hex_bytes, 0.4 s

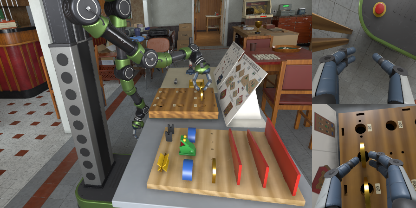R 236 437 1180, -15 82 -55, -98 -4 20, 21, tips 0 -20 145, 12 18 147, -12 19 147. L -169 904 1411, 20 97 -15, -97 17 -18, 40, tips 0 29 146, 12 -28 147, -12 -28 147. Base. Camera 1284, -3 40 91, 100 7 0

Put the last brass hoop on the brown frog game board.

8D68116C5800800800D48800800800800800800800800800800800800800800800AE8800800800800800800800800800800800800
